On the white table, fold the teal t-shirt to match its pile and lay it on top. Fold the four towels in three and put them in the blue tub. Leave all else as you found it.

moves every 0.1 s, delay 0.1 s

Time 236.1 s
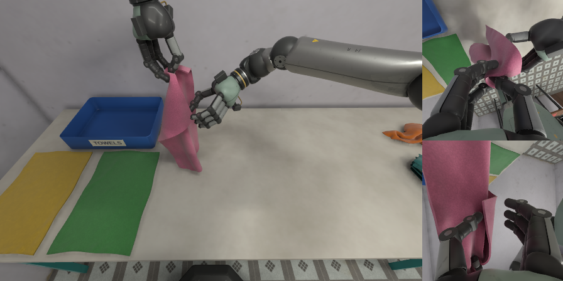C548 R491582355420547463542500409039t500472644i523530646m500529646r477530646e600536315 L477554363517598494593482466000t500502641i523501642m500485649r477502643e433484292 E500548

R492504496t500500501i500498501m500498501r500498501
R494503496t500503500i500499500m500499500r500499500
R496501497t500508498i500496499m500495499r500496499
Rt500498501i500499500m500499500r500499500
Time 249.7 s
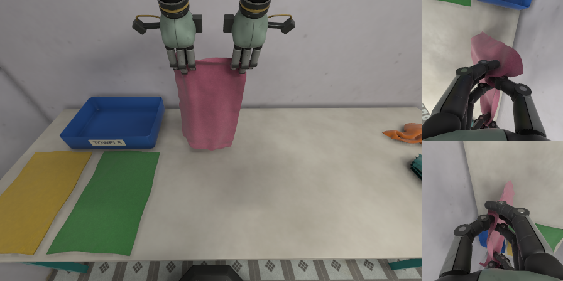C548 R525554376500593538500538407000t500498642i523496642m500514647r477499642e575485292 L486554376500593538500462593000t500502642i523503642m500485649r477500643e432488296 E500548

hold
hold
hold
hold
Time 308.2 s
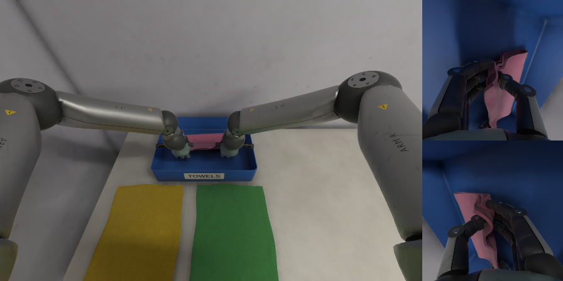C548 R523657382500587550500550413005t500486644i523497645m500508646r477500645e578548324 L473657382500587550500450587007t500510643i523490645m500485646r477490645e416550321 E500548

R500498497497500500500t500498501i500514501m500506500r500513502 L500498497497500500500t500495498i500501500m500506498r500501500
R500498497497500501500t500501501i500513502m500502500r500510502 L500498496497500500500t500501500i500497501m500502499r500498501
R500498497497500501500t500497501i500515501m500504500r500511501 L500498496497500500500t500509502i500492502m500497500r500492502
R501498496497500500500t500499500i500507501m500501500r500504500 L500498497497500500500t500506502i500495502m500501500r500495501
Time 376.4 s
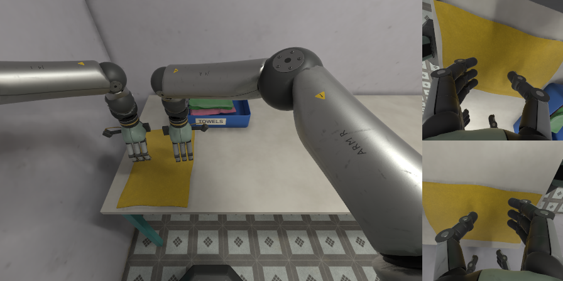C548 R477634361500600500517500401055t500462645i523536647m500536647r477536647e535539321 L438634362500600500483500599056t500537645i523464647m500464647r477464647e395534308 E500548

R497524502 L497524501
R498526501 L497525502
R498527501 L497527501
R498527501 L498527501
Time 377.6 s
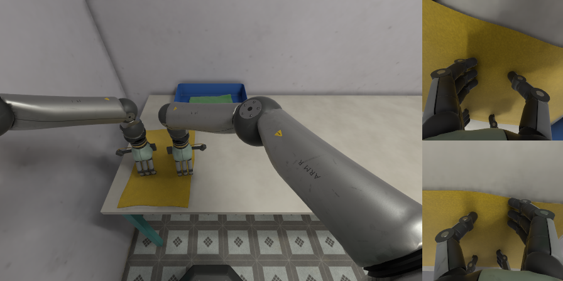C548 R477661363500600500517500401055t500462645i523536647m500536647r477536647e531558320 L438661364500600500483500599056t500538645i523464647m500464647r477464647e400548314 E500548

R523501499 L522501499
R524500499 L524501498t500501499
R526500499i500501500 L525501498
R528501498 L527500498
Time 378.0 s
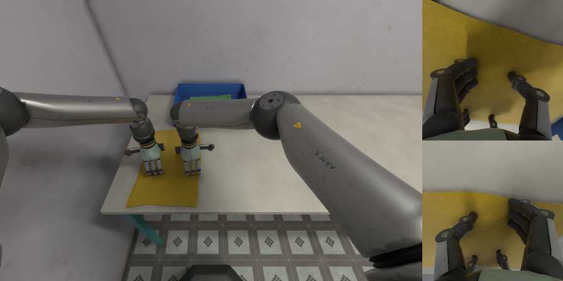C548 R486661363500600500517500401056t500462645i523536647m500536647r477536646e541556323 L446661363500600500483500599056t500538645i523464647m500464647r477464647e405549317 E500548

R530501498t500499499 L529500499
R531500499i500501500 L529501499i500499500r500499500
R531500499 L530500499
R531501499t500499500 L530500498
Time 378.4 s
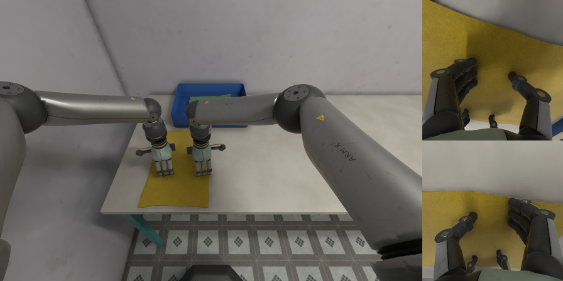C548 R498661363500600500517500401056t500462644i523536646m500536647r477536646e554555325 L458661363500600500483500599057t500538644i523464647m500464647r477464647e413551320 E500548

R530500499r500501500 L529501498e523502508
R531500499 L530500498t500501501i500499500
R530501498 L530500499m500499500
R529501498 L528501499
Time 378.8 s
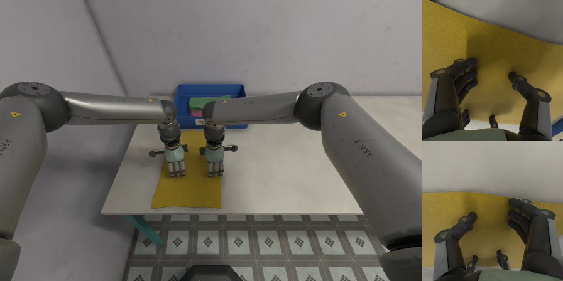C548 R510663362499600500517500401056t500462644i523536646m500536646r477536646e565554326 L471663363500600500483500599057t500538645i523464646m500464647r477464647e422553323 E500548

R528500499 L527501498
R527500499t500500501i500501501 L526500498
R525501499m500501500 L524500499
R522501499 L522500499
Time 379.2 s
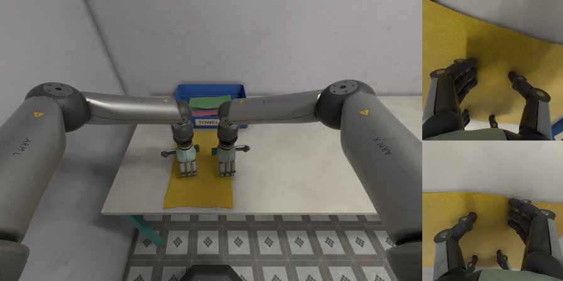C548 R521663362499600500517500401056t500462645i523536646m500536646r477536646e574553325 L482663363500600500483500599057t500538645i523464646m500464646r477463647e430554325 E500548

R520501499 L519501499
R518501499 L516501499t500499500i500498500
R513501499i500501500 L512500498t500499500
R507501499 Lt500500499
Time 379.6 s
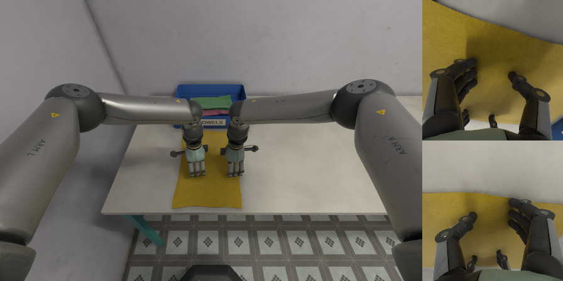C548 R529663362499600500517500401056t500462645i523536647m500536646r477536646e580552324 L489663363500600500483500599057t500538645i523464646m500464646r477463647e436555326 E500548

L501501499t500501500
Rm500501501r500500501 Lt500501500
hold
R501497498 L499497498500501500500
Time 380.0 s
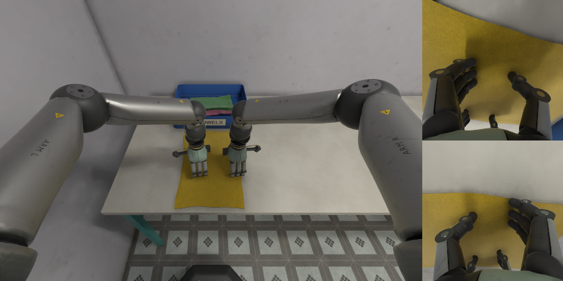C548 R530663362500600500517500401056t500462645i523536647m500536647r477536647e580552324 L490663363500600500483500599057t500538645i523463646m500463646r477463647e436555326 E500548

R501491497500502500500 L499490497500502500500i500500501
R500485493501503500500t500501500m500501500 L497484493500503500500
R499481487501503500500m500500499r500500499 L496481486501503500500i500501500
R500482481500503500500t500500499i500499500m500499499 L493482480501503500500m500501500r500501500
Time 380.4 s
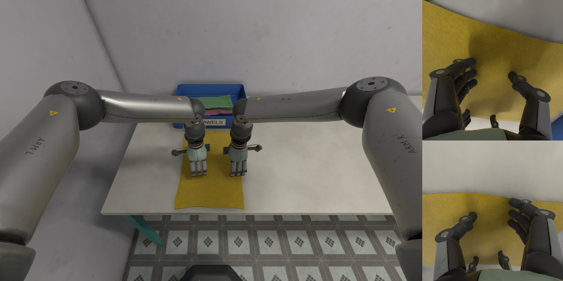C548 R529659360499600500514500401057t500462645i523537647m500537647r477537647e583549322 L489658360500600500486500599057t500538645i523463647m500463647r477463647e432551325 E500548

R500485477500503500500 L491486476500503500500
R500489473500503500500 L490489474499503500500
R500491471499503499500 L490491472499503500500
R499492471499503499500 L489493470500503500500
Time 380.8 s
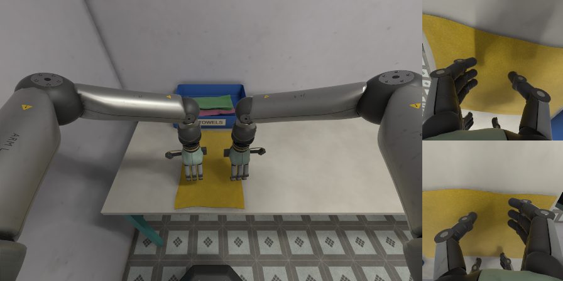C548 R530653350500600501509501400056t500462645i523536647m500536646r477536646e589546321 L486653350500600500491500600057t500538645i523464647m500464647r477464647e423548323 E500548

R500494470500503500500 L488494470500503501500
R500496469500502500500 L489495470
R500497471500502500500e506497498 L490497471500502500500e486496495
R500497473499503500500 L491498473500503500500
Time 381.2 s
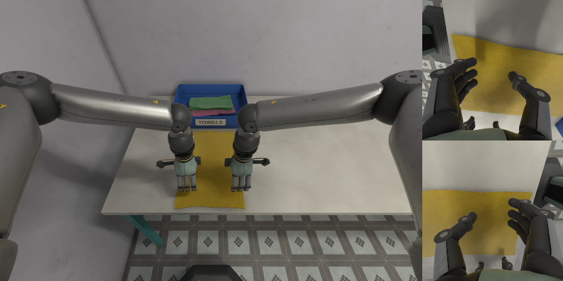C548 R529651337500600501505501400056t500462644i523536647m500536646r477536646e593545320 L481651337500600501494499600057t500538645i523464647m500464647r477464647e416546321 E500548

R500498474499503500500 L491498475499503500500
R500499477500503500500t500501500 L492498478499503500500t500499500
R500499480500503500500 L493499480500503500500
R500499486 L495499486500502500500
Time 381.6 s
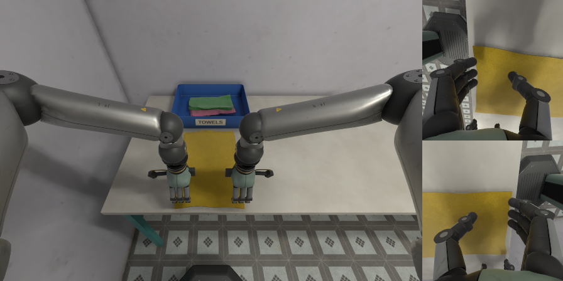C548 R529650327500600501501501400056t500462644i523536647m500536646r477536646e595545319 L477650327500600500499500600057t500538645i523464647m500464647r477464647e411546319 E500548

R500500493 L498500493
hold
hold
hold
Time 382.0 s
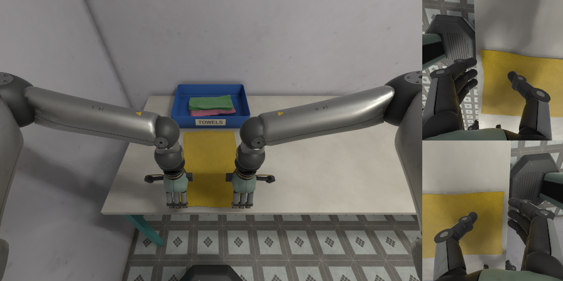C548 R529650325500600500500500400056t500462644i523536647m500536646r477536646e595546319 L476650325500600500500500600056t500538645i523464647m500464647r477464647e411546319 E500548

hold
hold
R499499499
hold
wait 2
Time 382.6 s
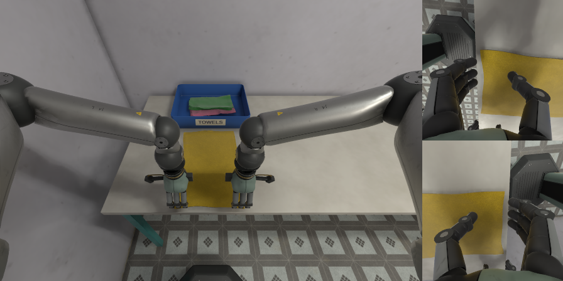C548 R529650325500600500500500400056t500462644i523536647m500536646r477536646e594546319 L476650325500600500500500600056t500538645i523464647m500464647r477464647e411546319 E500548

R499503498 L501503499501500500500
R499507497502500500500 L501507498502500500500
R499510496 L501510498502500500500
R498512496502500500500 L501512498502500500500
R498514496502500500500 L501514498502500500500
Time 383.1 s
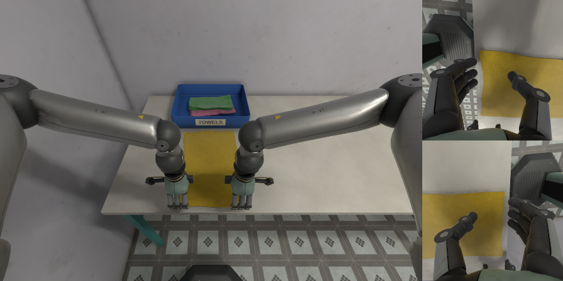C548 R529654324500600502500502400056t500462644i523536647m500536646r477536646e593549320 L477654325500600503500497600056t500538645i523464647m500464647r477464647e412549320 E500548

R499514496502500500500 L501514498502500500500
R499514497502500500500 L500513499
R499513498 L500513499501499500500
R499511499 L500511499
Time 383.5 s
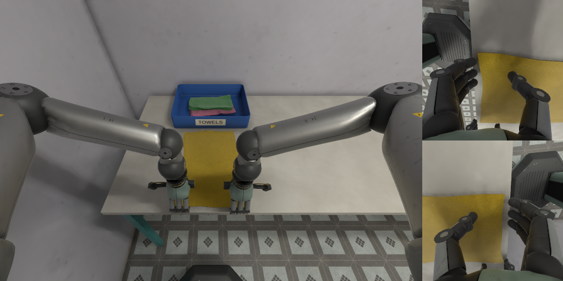C548 R528660323500600505500505400056t500462644i523536647m500536646r477536646e592553321 L477660325500600504500496600056t500538645i523464647m500464647r477464647e413553320 E500548

R500509498t500502500i500498500m500498500r500498500 L500509498501500500500t500498500i500502500m500502500r500502500
R500504500i500499500m500499500r500499500 L500504500i500501500m500501500r500501500
R500501501t500505500i500497500m500497500r500497500 L500501501t500493499i500503500m500503500r500503500
R500501502t500509499i500495500m500495500r500495500 L500501502t500488498i500506499m500506499r500506499
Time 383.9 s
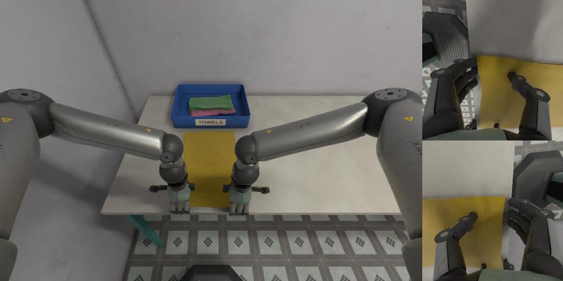C548 R528663323500600505500505400054t500463645i523536646m500535646r477536646e591555321 L477663325500600505500495600054t500536645i523464647m500465647r477464646e413555321 E500548

R500501503t500509499i500494500 L500501503t500486497i500508499m500508499r500508499
R500501503t500512498i500492499m500493499r500493499 L500501503t500488497i500508499m500508499r500509499
R500501503t500512498i500491499m500493499r500493499 L500500502t500490498i500507499m500507499r500508499
R500500502t500510498i500491499m500493499r500493499 L500500502t500492499i500507500m500507500r500507500
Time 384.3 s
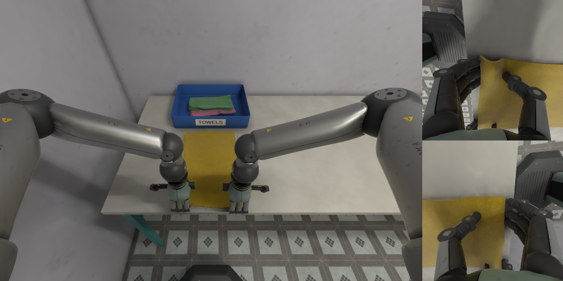C548 R528663324500600504500504400039t500473643i523531646m500530646r477530646e591555321 L477663326500600505500495600034t500524642i523472646m500472646r477472645e413555320 E500548

R500500501t500509498i500492499m500493499r500493499 L501499502t500493500i500506500m500506500r500506500
R501500502t500507499i500493500m500494500r500494500 L501499501t500494499i500506500m500506500r500506500
R501499502t500506499i500494500m500494500r500494500 L500499502t500494499i500505499m500506499r500506499
R500499501t500506499i500495500m500495500r500495500 L500499502t500494499i500505499m500505499r500506499
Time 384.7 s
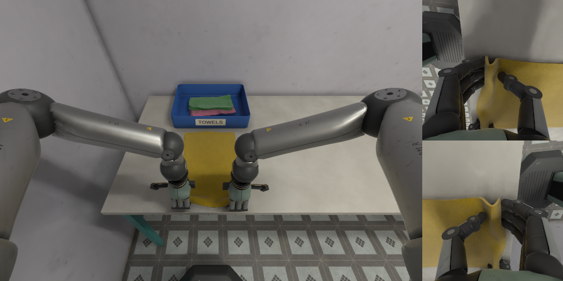C548 R528663325500600505500505400022t500482642i523522645m500522645r477523645e591555321 L477663327500600505500495600020t500517642i523479645m500479645r477479645e413555320 E500548

R500499501t500506499i500495499m500495499r500495499 L500499502i500505499m500505499
R500499502t500505499i500496499m500495499r500495499 L500499501t500496500i500504500m500504500r500504500
R500499502t500505499i500496499m500495499r500495499 L500499501t500496500i500504500m500504500r500503500
R500499502i500497500m500496500r500496500 L500500502i500503500m500503500r500503500
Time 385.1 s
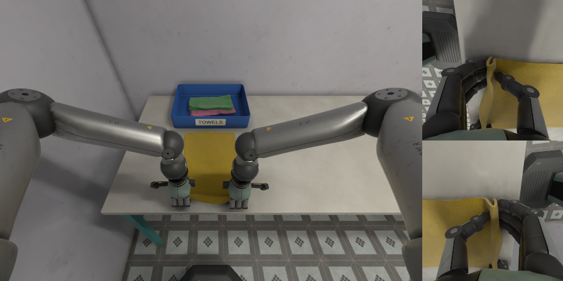C548 R528663326500600505500505400011t500488641i523516645m500517645r477517645e591555321 L477663328500600506500494600010t500512641i523484645m500484645r477484645e413555320 E500548

R500500502t500503500i500497500m500497500r500497500 L500500502t500496499i500504500m500503500r500504500
R500500502t500503500i500497500m500497500r500497500 L500499501t500496499i500504500m500504500r500504500
R500499501t500503500i500497500m500497500 L500499501
R500499501t500503500i500497500m500496500r500497500 L500499502t500496500i500503500m500504500r500503500
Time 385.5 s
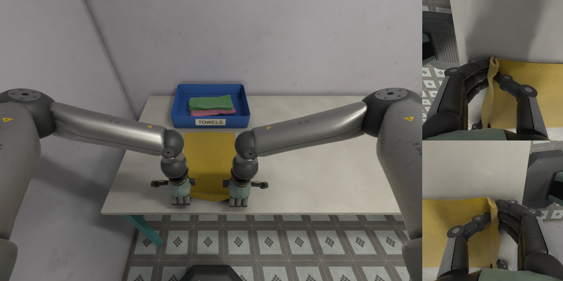C548 R528663327500600505500505400006t500490641i523513644m500514645r477513645e591555321 L477663329500600506500494600005t500509641i523488645m500487645r477488645e413555320 E500548

R500499502t500503500i500497500r500497500 L500499502t500496499i500503500m500504499r500503500
R500499502t500504499i500497500m500495499 L500499502t500495499m500505499
R500499502i500497500r500497500 L500500502t500495498i500503499r500503499
Rt500505499i500497500m500494499r500497500 Lt500495498m500506498
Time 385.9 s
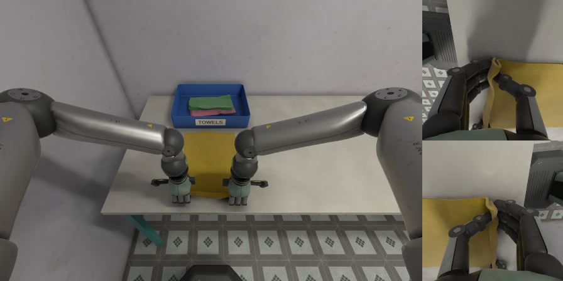C548 R528663329500600505500505400004t500492641i523511645m500514646r477512645e591555321 L477663331500600505500495600003t500508642i523490645m500487646r477490645e413554320 E500548

Rm500494498r500497499 Lt500494498r500503499
Ri500498499r500497499 Li500502500
Rt500506498i500497499m500493498r500496499
Lm500507499
hold
Rm500492498 Li500502499
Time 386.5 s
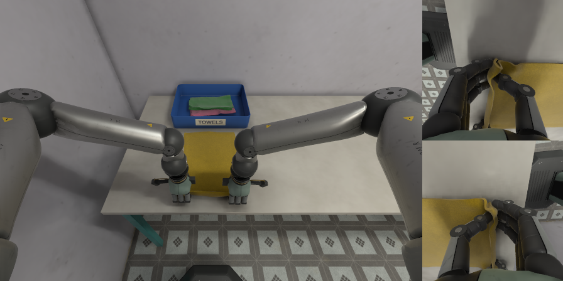C548 R528663329500600505500505400003t500493642i523507644m500514647r477509645e591555321 L477663331500600506500494600003t500508642i523492645m500487647r477491645e413555321 E500548

Rt500506498i500498500r500496499 Lm500507498r500503500
L500499499t500493497
R500496497501500500500m500492497 L500496497m500507497
R500492495502500500500i500498499m500491497 L500492496501500500500r500503499
R500489493t500507497 L500489494502501500500i500502500m500508497
R500488490501500500500 L500488491
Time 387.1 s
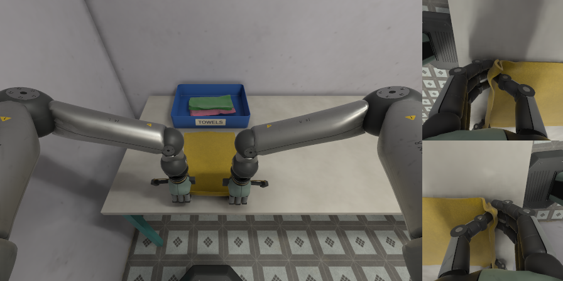C548 R528661328500600506500506400003t500493642i523507645m500514647r477509646e592553320 L477661330500600506500494600003t500508642i523493644m500487646r477492645e413553320 E500548

R500489488501500500500 L500489489501500500500
R500489487502500500500i500498500 L500489488501500500500
R500490486 L500490488502500500500
R500492486501501500500 L500491488
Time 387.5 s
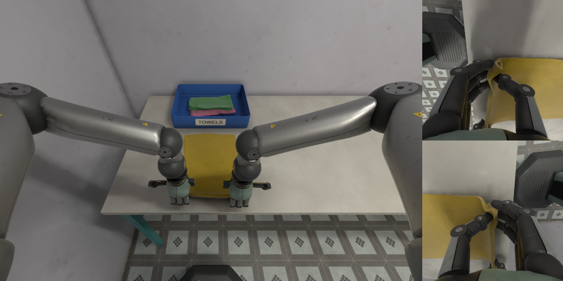C548 R528656323500600509500509400003t500493642i523506645m500514647r477509646e592551320 L477656325500600508501492600003t500508642i523494645m500487646r477493645e412550320 E500548

R500494487501501500500r500496498 L500494488501500500500
R500495489501500500500 L500495490501500500500
R500497494501500500500 L500497494
hold
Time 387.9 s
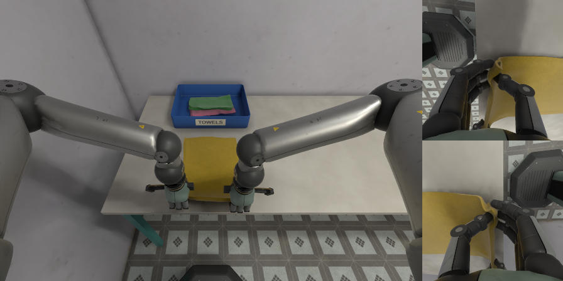C548 R528654318500599510499510401003t500493642i523506645m500514647r477508645e592550321 L477654321500599510501490599003t500508642i523494645m500487646r477493645e412550320 E500548

hold
hold
hold
R500496503499500500500 L500497502499500500500
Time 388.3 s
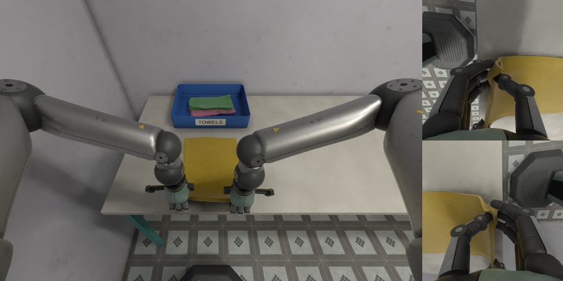C548 R528654318500599510499510401003t500493642i523506645m500514647r477508645e592550320 L477654321500599510501490599003t500508642i523494645m500487646r477493645e412550320 E500548

R500492507497500500500 L500494506497500500500
R500491511496500500500r500497499 L500492510496500500500
R500491513495500500500 L500492511495500500500
R501492514495500500500 L500493512495500500500
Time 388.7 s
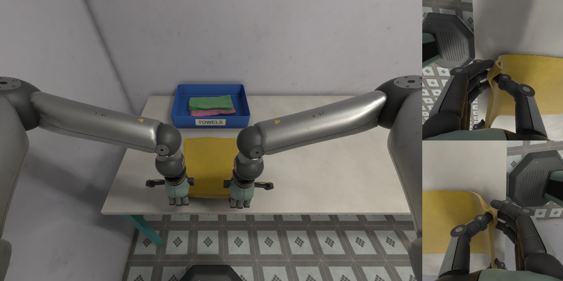C548 R528651323500600504499504400003t500493642i523506645m500514647r477508645e593548320 L477651325500600504501496600003t500508642i523494645m500487646r477493645e411548320 E500548

R500493515495500500500 L500494513495500500500
R500494516495500500500 L500495513495500500500t500493497
R500495518494500500500 L500496514494500500500
R500496518494500500500 L501498515494500500500
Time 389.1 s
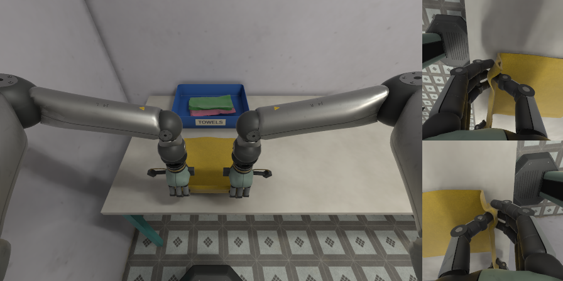C548 R528648330500600496499496400003t500493642i523506645m500514647r477508645e593546320 L477649331500600496501504600003t500507642i523494645m500487647r477493645e412547320 E500548

R500498518494500500500 L501499516494500500500r500503499
R500500517494500500500r500496499 L500500515494500500500
R500501517494500500500 L500501515494500500500
R500503516494500500500 L499502514494500500500t500493497
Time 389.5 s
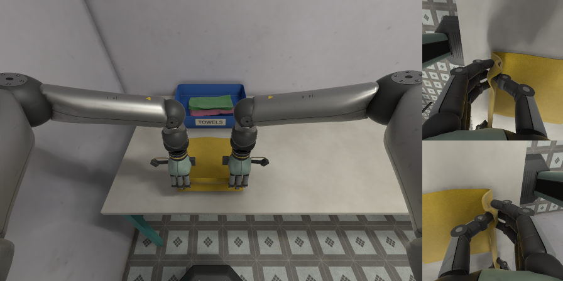C548 R528648338500599486499486401003t500493642i523506645m500514647r477508646e589547321 L477650338500599487501513599002t500507642i523494645m500487647r477493645e416547321 E500548

R500504516494500500500 L499503513494500500500
R500505515494500500500 L500505513494500500500
R500506514494500500500i500498499e481502505 L500505512494500500500e519500505
R500507513495500500500e479497504 L500506511494500500500e520499506
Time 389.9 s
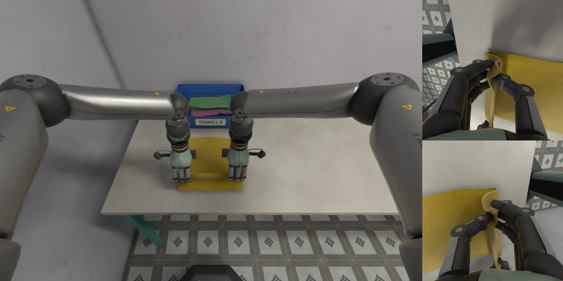C548 R528650345500597476499476403003t500493642i523506645m500514647r477508646e582547323 L477651344500597477501523597002t500507642i523494645m500487647r477493645e422547323 E500548

R500507513495500500500 L500505511495500500500m500509497e520501505
R500507512495500500500 L500506509495500500500
R501509509496500500500 L500507507495500500500
R501509507496500500500 L500507506496500500500
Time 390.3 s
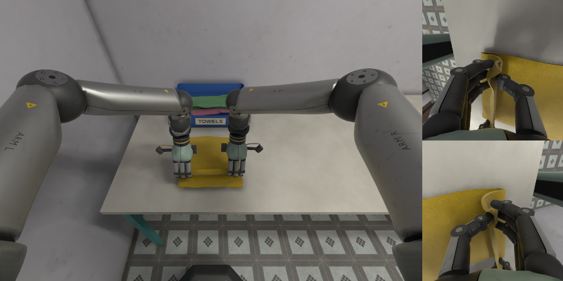C548 R528653350500595469499469405003t500494642i523506645m500514647r477508646e574548325 L477654348500595469501531595002t500507642i523494645m500487647r477493645e430548325 E500548

R500507505497500500500m500490496 L500505505497500500500
R500504503 L500503502
R500500500500500500500
hold
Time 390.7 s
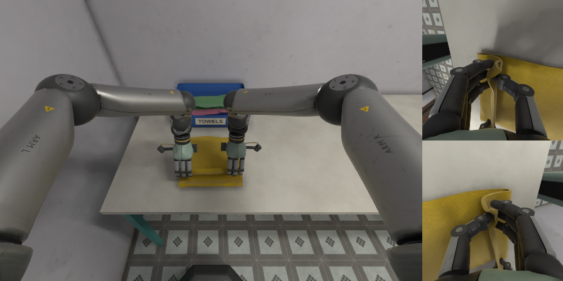C548 R528655352500594466500466406002t500494642i523506645m500514647r477508646e570550325 L477655350500594466501534594002t500506642i523494645m500487647r477493645e434550325 E500548

hold
R501500503 L500499503
R501500507t500506498 L500499507
R500499506501500500500t500503499i500501500m500491497r500498499 L500499506501500500500t500496499i500500501m500508498r500501500
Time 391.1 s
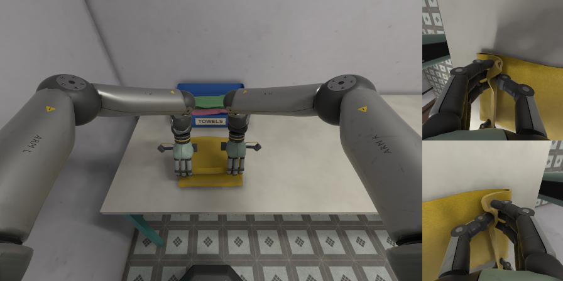C548 R528655353500594466499466406002t500494642i523506645m500514647r477508646e568551325 L478655351500594466501534594002t500506642i523494645m500487647r477493645e435550325 E500548

R500498504502500500500t500497501i500504501m500496498r500502500 L499499504502500500500t500503501i500496501m500504499r500497501
R500498502503500500500t500491503i500508502m500500499r500506501 L499498502503500500500t500509503i500492502m500499500r500493502
R500498502503500500500t500492503i500506502m500498499r500505501 L500498502504500500500t500507502i500495501m500502499r500495501
R500498502503500500500t500489503i500508501m500502499r500507501 L500498502504500500500t500510502i500494501m500498499r500493501
